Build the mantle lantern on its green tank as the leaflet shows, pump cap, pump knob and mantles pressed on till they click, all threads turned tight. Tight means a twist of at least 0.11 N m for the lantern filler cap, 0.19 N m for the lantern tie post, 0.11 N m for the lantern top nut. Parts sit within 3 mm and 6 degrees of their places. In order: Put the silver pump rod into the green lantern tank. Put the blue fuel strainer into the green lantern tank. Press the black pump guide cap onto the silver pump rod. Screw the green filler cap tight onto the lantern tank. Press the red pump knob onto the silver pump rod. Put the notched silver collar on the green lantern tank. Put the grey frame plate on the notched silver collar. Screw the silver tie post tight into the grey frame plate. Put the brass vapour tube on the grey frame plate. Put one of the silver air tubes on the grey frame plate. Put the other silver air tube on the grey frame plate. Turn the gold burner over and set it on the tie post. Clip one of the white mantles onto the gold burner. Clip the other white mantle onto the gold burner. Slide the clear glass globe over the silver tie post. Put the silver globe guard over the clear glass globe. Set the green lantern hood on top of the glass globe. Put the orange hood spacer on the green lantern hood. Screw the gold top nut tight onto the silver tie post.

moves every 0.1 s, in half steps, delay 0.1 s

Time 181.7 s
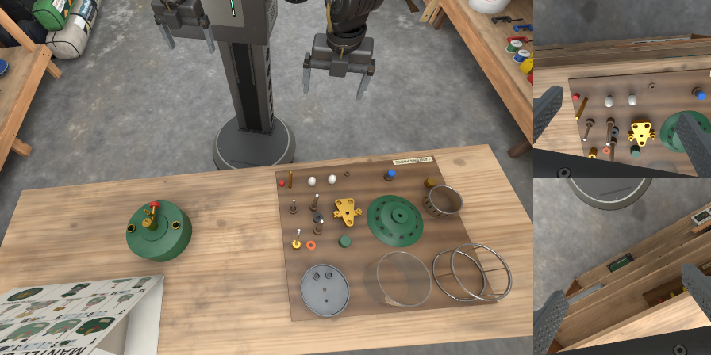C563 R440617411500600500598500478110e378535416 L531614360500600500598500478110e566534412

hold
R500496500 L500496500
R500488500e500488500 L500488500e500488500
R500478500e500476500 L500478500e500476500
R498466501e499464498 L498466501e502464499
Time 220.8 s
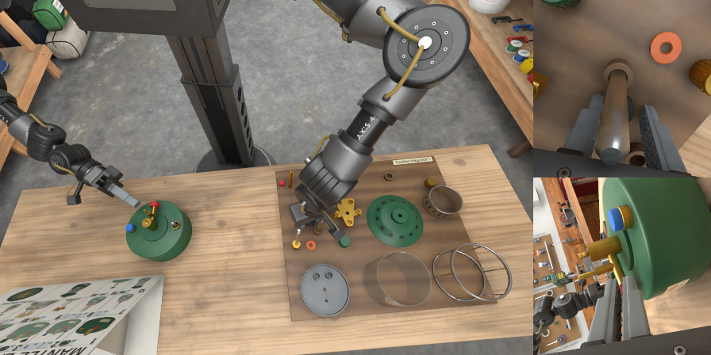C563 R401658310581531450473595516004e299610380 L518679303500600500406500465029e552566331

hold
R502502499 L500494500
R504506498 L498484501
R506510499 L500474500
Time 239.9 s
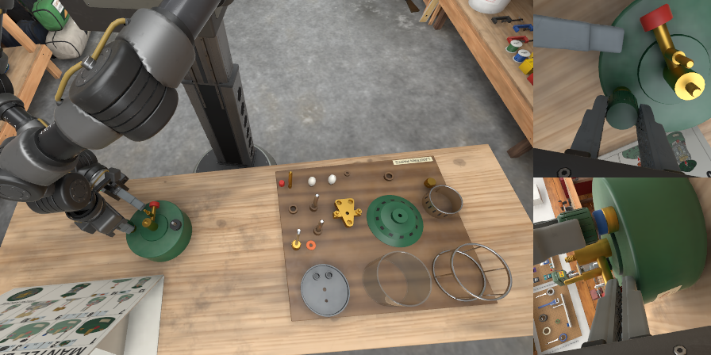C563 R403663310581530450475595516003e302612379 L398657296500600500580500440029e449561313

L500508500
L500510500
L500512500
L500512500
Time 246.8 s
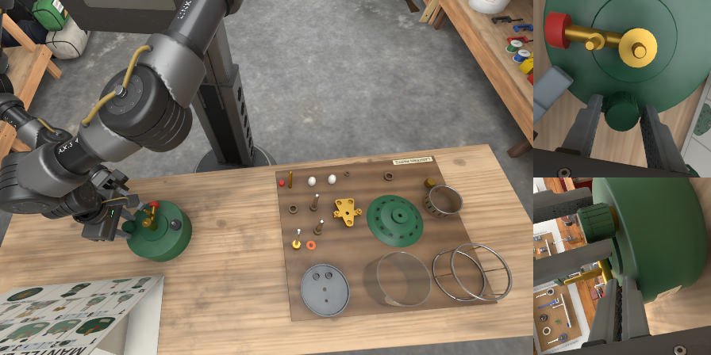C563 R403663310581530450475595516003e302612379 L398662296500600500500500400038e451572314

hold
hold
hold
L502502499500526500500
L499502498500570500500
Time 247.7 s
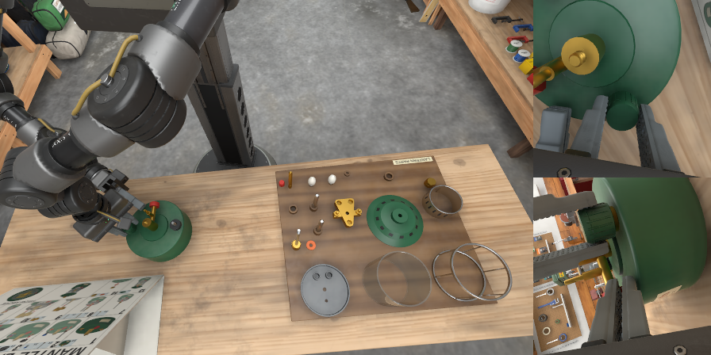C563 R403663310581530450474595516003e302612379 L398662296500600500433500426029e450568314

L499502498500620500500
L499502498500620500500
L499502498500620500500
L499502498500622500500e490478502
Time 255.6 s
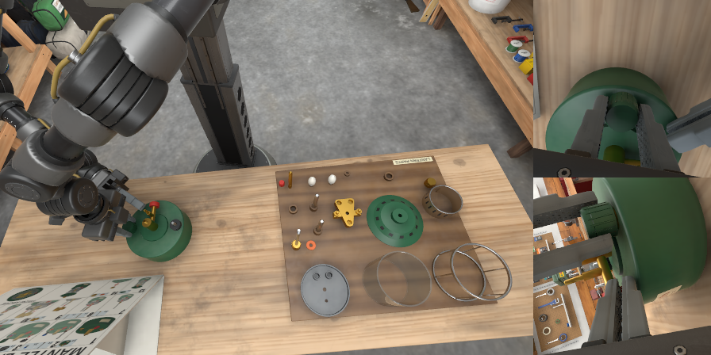C563 R403663310581530450475595516003e302612379 L398662296500600499513501599029e446559314

L500500500503620501500e500496500
L500500500502622499500
L500500500500620500500
L500500500500620500500
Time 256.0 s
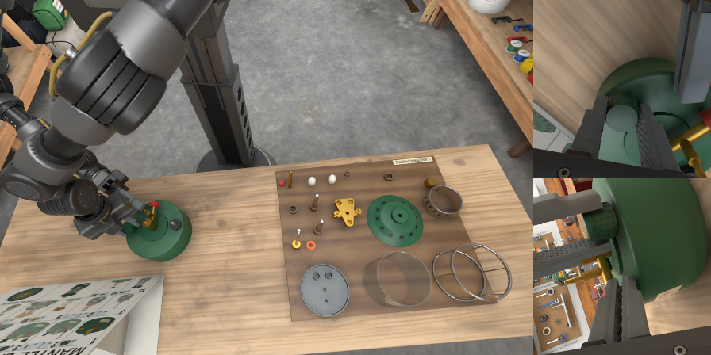C563 R403663310581530450474595516003e302612379 L398662296500600499583501556029e446558314

L500500500502594499500
L500500500502552499500
hold
hold
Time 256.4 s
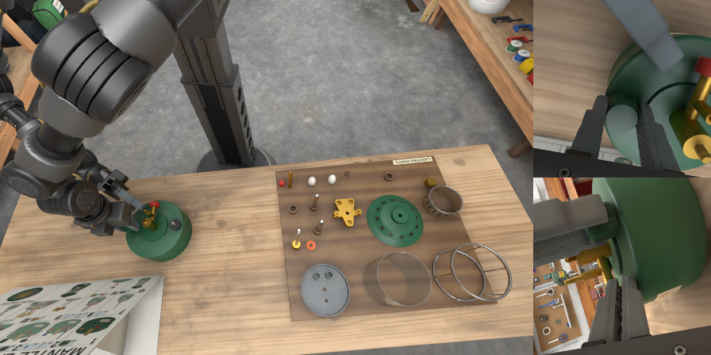C563 R403663310581530450475595516003e302612379 L398662296500600500600500505029e443554315

hold
L500500500500498500510
L500500500500500500509
hold
hold
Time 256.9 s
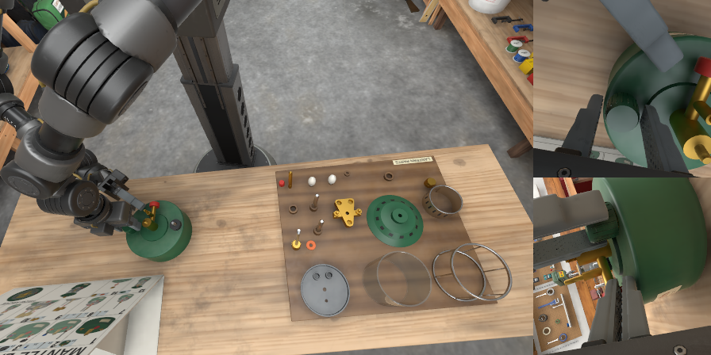C563 R403663310581530450475595516003e302612379 L397662296499600500600501505039e443554315

L501500497500474500500
L502500499500428500500
L502500499500394500500
L500500500500382500500
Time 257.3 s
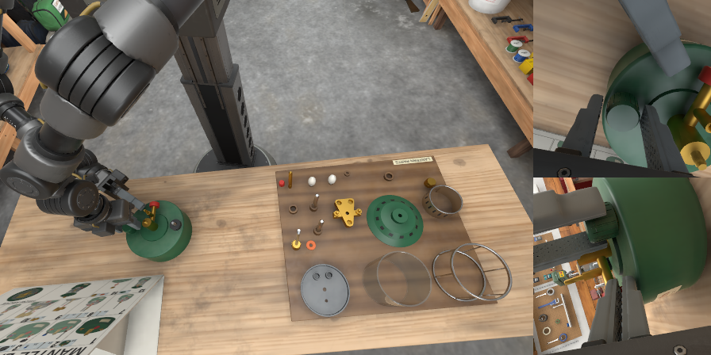C563 R403663310581530450475595516003e302612379 L397662296499600500596501526038e444555314

L500502500502380499500
L500502500502380499500
L502502499499378498500
L501500497499380498500
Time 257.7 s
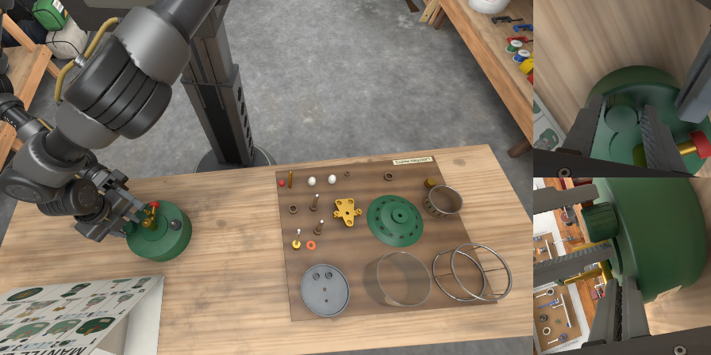C563 R403663310581530450475595516003e302612379 L397662296500600500545500589038e447561314

L499500498500382500500
L500500500500380500500
L500502500499380498500
L499500498499380498500
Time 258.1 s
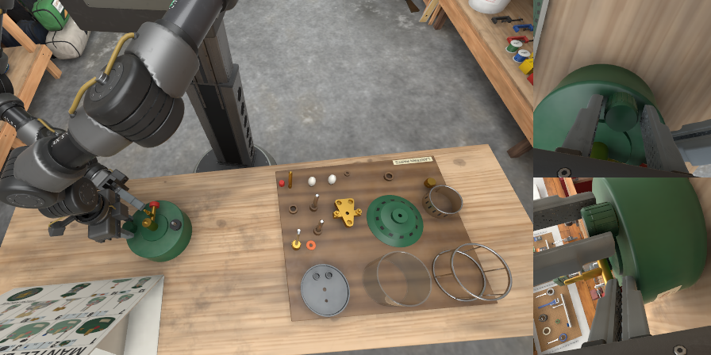C563 R403663310581530450475595516003e302612379 L397662296500600500463500593038e450568314

L500502500500380500500
L502500499500380500500e505516502
L502502499500380500500e500504500
L499500498500380500500e496500500
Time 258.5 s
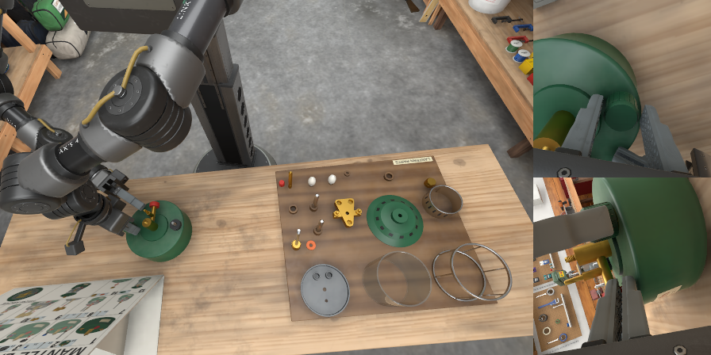C563 R403663310581530450475595516003e302612379 L398662296500600500406500534038e451573315

L500500500500380500500e497504499
L500500500499378498500e496500502
L500500500499380498500e496498502
L499500498500380500500e500500500
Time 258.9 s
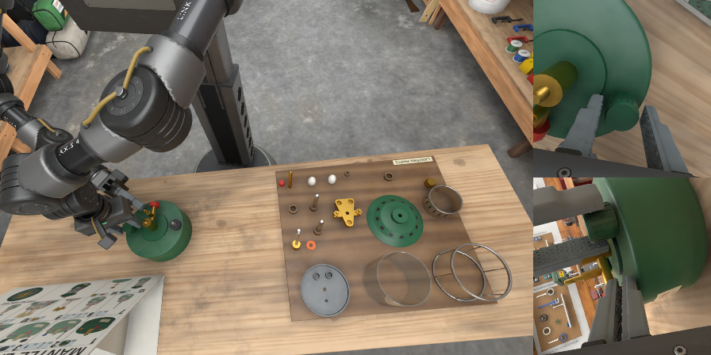C563 R403663310581530450475595516003e302612379 L398662296500600500412500452038e450573315

L502500499500378500500e502500499
L502502499500380500500e502498499
L500500500500406500500
L500500500500450500500
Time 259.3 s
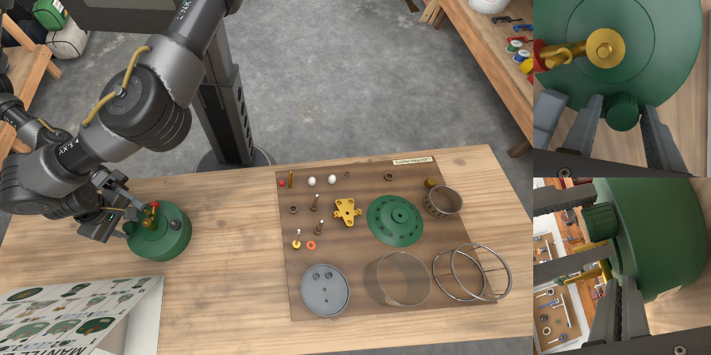C563 R403663310581530450475595516003e302612379 L398662295500600500478500403038e450572315

hold
L502500499500498500500
hold
hold
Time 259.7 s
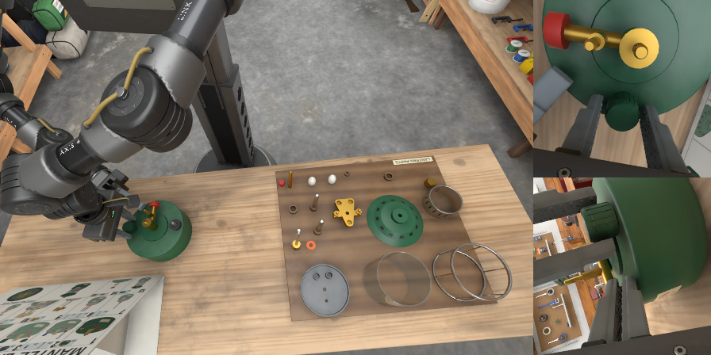C563 R403663310581530450475595516003e302612379 L398662296500600500500500400038e451573315

L499500498500500500462
hold
hold
hold
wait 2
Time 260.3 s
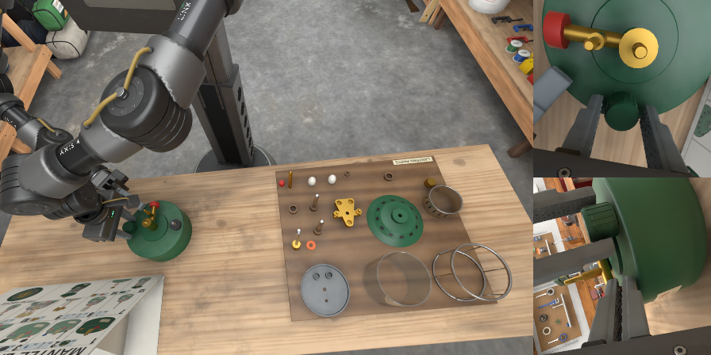C563 R403663310581530450475595516003e302612379 L398662295500600500500500400038e451573315

hold
hold
L500502500500508500500
L500502500500546500500
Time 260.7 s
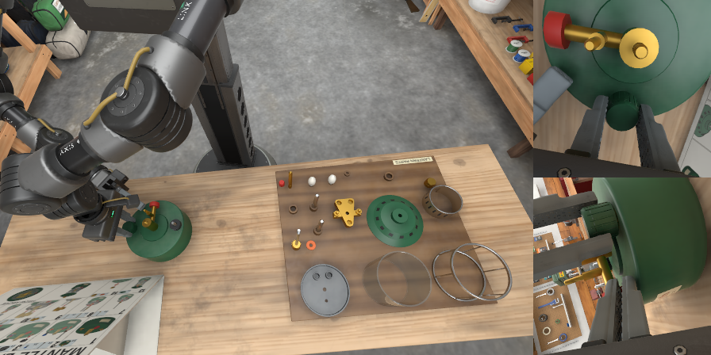C563 R403663310581530450475595516003e303612379 L398662296500600500500500400029e451573315

L500502500500588500500e494476496
L500502500500610500500
L499502498500614500500
L499502498502616499500
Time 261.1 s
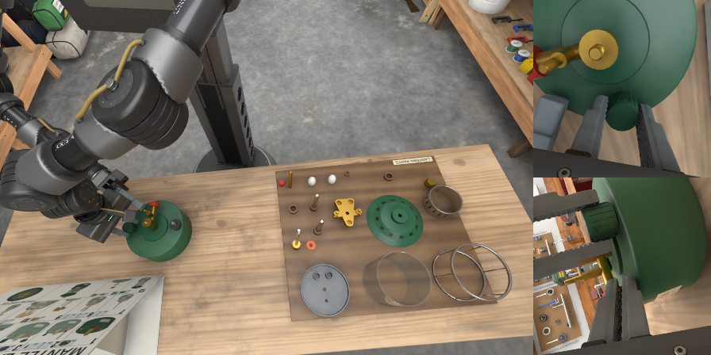C563 R403663310581530450474595516003e303612379 L398662296500600500452500413029e450569314

L499502498500616500500
L499502498500616500500
L499502498500616500500
L499502498501616502500
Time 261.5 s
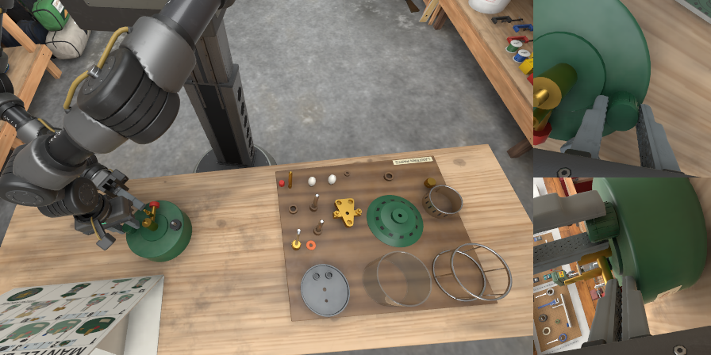C563 R403663310581530450474595516003e303612379 L398662296500600500403500475029e448564314

L499500498500616500500e494482501
L499500498500616500500e498490501
L498500501501614502500e501498497
L498500501500614500500e498498501
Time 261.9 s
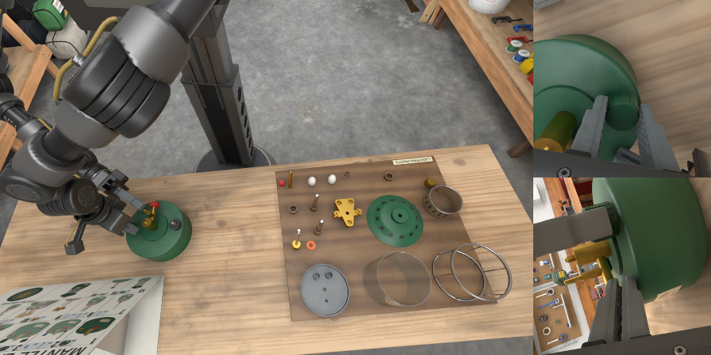C563 R403663310581530450475595516003e302612379 L398663296500600500416500554029e447560314

R500506500 L498500501500616500500e500502500
L498500501503618501500e500500500
L498500501503616501500e500498500
L498500501500616500500e500500500
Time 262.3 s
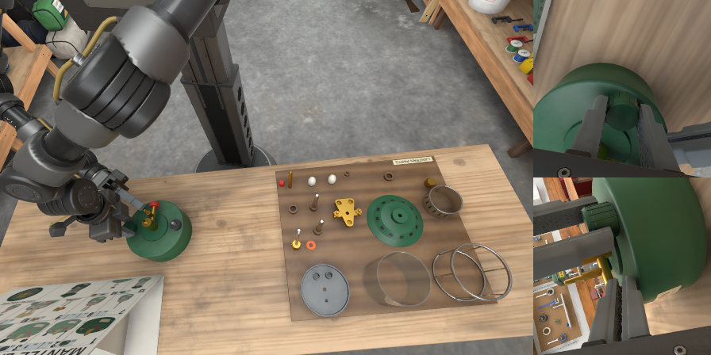C563 R403663310581530450475595516003e302612379 L398663296500600499480501598029e447560314

L498500501500614500500e500500500
L500500500503616501500e502502499
L500500500503616501500
L500500500500616500500e489484501
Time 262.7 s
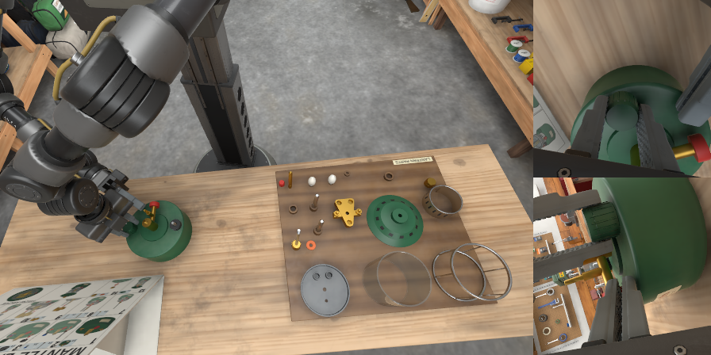C563 R403663310581530450475595516003e302612379 L398663296500600499558501582029e447560314

L500500500500610500500
L502500499500572500500
L505500497499532498500
hold
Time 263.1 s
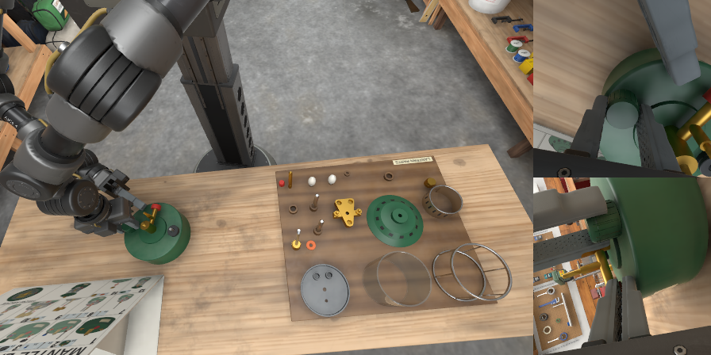C563 R404663310582530451475596516003e303612378 L397663296499600500597501526029e445557314

hold
L504500500502520499500
L504500500502536499500
L504500500500530500500
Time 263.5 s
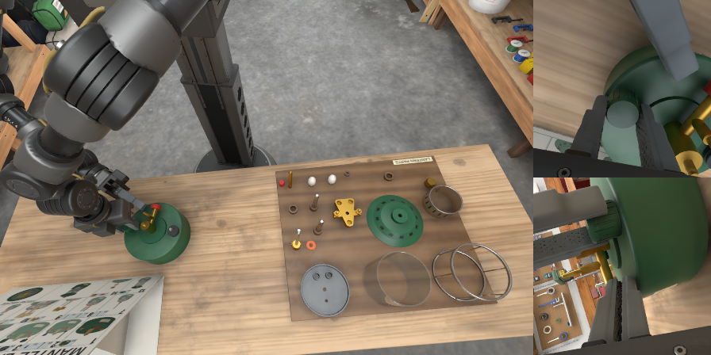C563 R404663310582530451475596516003e303612378 L397663296499600500598501519029e444556315

hold
hold
hold
L507500501501500497512
hold
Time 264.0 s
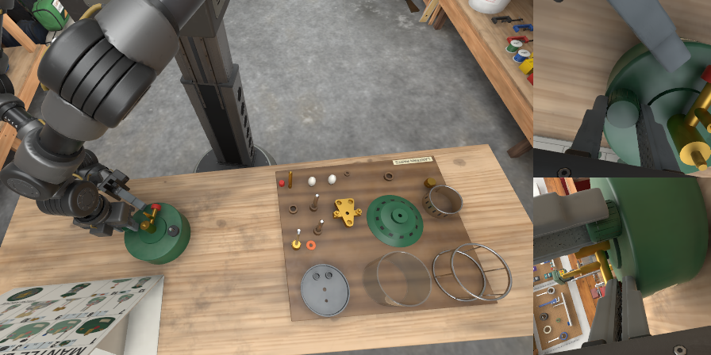C563 R404663310582529451475596516003e303612378 L397663296499600500600501505029e444555315

hold
L502500499
L499488498
L497466499
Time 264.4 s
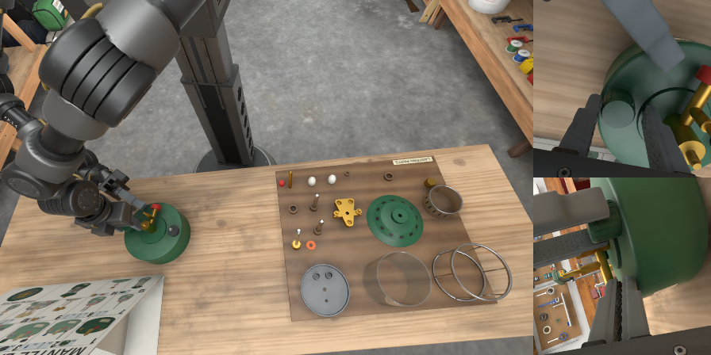C563 R404663310582530451475595516003e303612378 L398663296500600500600500505041e444555315

L499438498
L502414499
L515400504499494498500
L540400515500484496500
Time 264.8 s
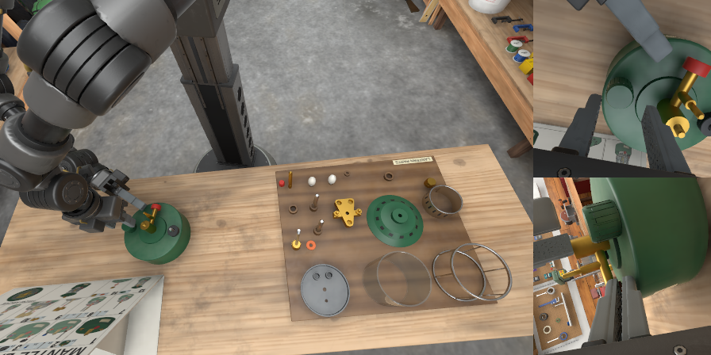C563 R404663310582530451475596516003e303612378 L398651296500600500600500505041e446546314

L571430525499472494500
L602478535498462490500
L620518542498456486500
L623536543496454486500
